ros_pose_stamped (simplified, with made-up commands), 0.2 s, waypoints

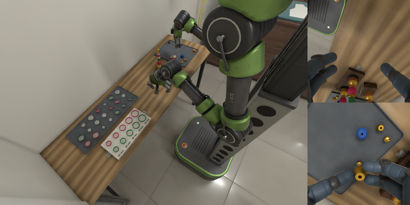R 496 -258 933, 1 0 -100, -72 70 -1, 13, tips 0 -16 129, 12 14 130, -12 14 131. L 373 144 938, 10 -25 -96, 93 36 0, 71, tips 0 45 145, 12 -43 146, -12 -43 147. Base. Camera 29 603 1629, 38 -42 -82, -82 -57 -8
right_pose: {position: {x: 0.4958, y: -0.2576, z: 0.9328}, orientation: {x: -0.388, y: 0.922, z: -0.003, w: 0.004}}
right_gripper: {position: 0.0126}
right_thumb: {thumb_x: 0.0000, thumb_y: -0.0155, thumb_z: 0.1288}
right_index: {index_x: 0.0115, index_y: 0.0139, index_z: 0.1304}
right_middle: {middle_x: -0.0115, middle_y: 0.0144, middle_z: 0.1307}
left_pose: {position: {x: 0.3732, y: 0.1440, z: 0.9375}, orientation: {x: 0.559, y: 0.818, z: -0.075, w: 0.114}}
left_gripper: {position: 0.0713}
left_thumb: {thumb_x: 0.0000, thumb_y: 0.0450, thumb_z: 0.1453}
left_index: {index_x: 0.0115, index_y: -0.0435, index_z: 0.1464}
left_middle: {middle_x: -0.0115, middle_y: -0.0433, middle_z: 0.1469}
base: {forward: 0.0000, left: 0.0000, turn_left: 0.000}

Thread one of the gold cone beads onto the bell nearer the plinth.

right_pose: {position: {x: 0.4805, y: -0.2051, z: 0.9831}, orientation: {x: -0.463, y: 0.886, z: 0.002, w: 0.002}}
right_gripper: {position: 0.0110}
right_thumb: {thumb_x: 0.0000, thumb_y: -0.0143, thumb_z: 0.1284}
right_index: {index_x: 0.0115, index_y: 0.0127, index_z: 0.1306}
right_middle: {middle_x: -0.0115, middle_y: 0.0130, middle_z: 0.1307}
left_pose: {position: {x: 0.3733, y: 0.1438, z: 0.9376}, orientation: {x: 0.559, y: 0.818, z: -0.075, w: 0.115}}
left_gripper: {position: 0.0717}
left_thumb: {thumb_x: 0.0000, thumb_y: 0.0446, thumb_z: 0.1452}
left_index: {index_x: 0.0115, index_y: -0.0432, index_z: 0.1464}
left_middle: {middle_x: -0.0115, middle_y: -0.0432, middle_z: 0.1468}
